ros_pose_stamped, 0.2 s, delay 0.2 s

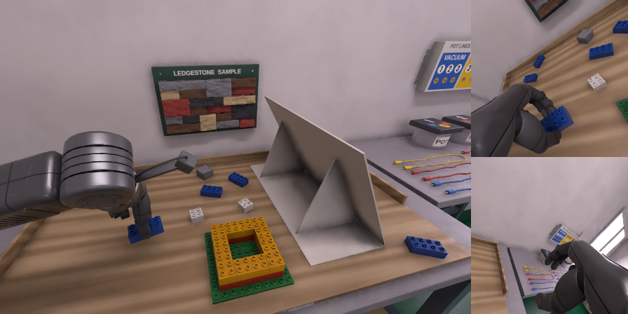R 448 -366 360, 49 -18 -85, 80 -30 52, 50, tips 15 14 124, 24 79 125, 7 79 125, -10 40 66, -22 39 59. L 467 204 104, 1 -1 -100, -88 -48 0, 27, tips 15 -25 124, 23 -66 125, 6 -66 125, -10 -42 56, -22 -41 51. Base. Camera 176 7 425, 88 4 -48, 4 -100 0
right_pose: {position: {x: 0.4476, y: -0.3664, z: 0.3595}, orientation: {x: 0.791, y: 0.549, z: 0.155, w: 0.223}}
right_gripper: {position: 0.0501}
right_thumb: {thumb_x: 0.0146, thumb_y: 0.0142, thumb_z: 0.1239}
right_index: {index_x: 0.0242, index_y: 0.0793, index_z: 0.1254}
right_middle: {middle_x: 0.0067, middle_y: 0.0791, middle_z: 0.1252}
right_ring: {ring_x: -0.0099, ring_y: 0.0399, ring_z: 0.0657}
right_little: {little_x: -0.0216, little_y: 0.0395, little_z: 0.0593}
left_pose: {position: {x: 0.4670, y: 0.2041, z: 0.1045}, orientation: {x: 0.861, y: -0.508, z: 0.005, w: 0.002}}
left_gripper: {position: 0.0267}
left_thumb: {thumb_x: 0.0153, thumb_y: -0.0246, thumb_z: 0.1242}
left_index: {index_x: 0.0234, index_y: -0.0663, index_z: 0.1254}
left_middle: {middle_x: 0.0060, middle_y: -0.0662, middle_z: 0.1251}
left_ring: {ring_x: -0.0104, ring_y: -0.0421, ring_z: 0.0560}
left_little: {little_x: -0.0219, little_y: -0.0415, little_z: 0.0513}
base: {forward: 0.0000, left: 0.0000, turn_left: 0.000}

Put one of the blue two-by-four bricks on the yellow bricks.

right_pose: {position: {x: 0.4477, y: -0.3715, z: 0.3580}, orientation: {x: 0.791, y: 0.549, z: 0.156, w: 0.221}}
right_thumb: {thumb_x: 0.0147, thumb_y: 0.0143, thumb_z: 0.1240}
right_index: {index_x: 0.0242, index_y: 0.0797, index_z: 0.1255}
right_middle: {middle_x: 0.0067, middle_y: 0.0799, middle_z: 0.1255}
right_ring: {ring_x: -0.0100, ring_y: 0.0399, ring_z: 0.0655}
right_little: {little_x: -0.0215, little_y: 0.0388, little_z: 0.0592}
left_pose: {position: {x: 0.4672, y: 0.2000, z: 0.1053}, orientation: {x: 0.861, y: -0.508, z: 0.004, w: 0.001}}
left_gripper: {position: 0.0117}
left_thumb: {thumb_x: 0.0168, thumb_y: -0.0404, thumb_z: 0.1204}
left_index: {index_x: 0.0224, index_y: -0.0579, index_z: 0.1234}
left_middle: {middle_x: 0.0063, middle_y: -0.0587, middle_z: 0.1226}
left_ring: {ring_x: -0.0106, ring_y: -0.0424, ring_z: 0.0556}
left_little: {little_x: -0.0212, little_y: -0.0407, little_z: 0.0521}
base: {forward: 0.0068, left: -0.0287, turn_left: -0.187}
